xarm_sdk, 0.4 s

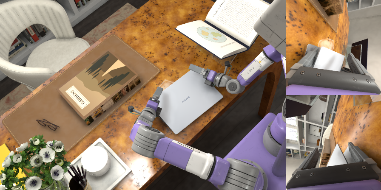R 570 -189 67, 98 15 -14, -6 -46 -89, 94. L 599 55 68, 48 -77 -41, -4 -48 87, 94. Camera -151 508 1458, 49 -25 -84, -66 -73 -17
right.set_servo_cartesian([570.1, -188.6, 67.0, -99.2, -26.2, -77.1])
right.set_gripper_position(850)
left.set_servo_cartesian([599.1, 54.8, 67.7, 115.1, -15.2, 24.9])
left.set_gripper_position(850)

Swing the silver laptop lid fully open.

right.set_servo_cartesian([568.9, -181.0, 60.8, -98.6, -23.4, -75.5])
left.set_servo_cartesian([602.2, 85.3, 75.6, 113.5, -15.6, 24.8])
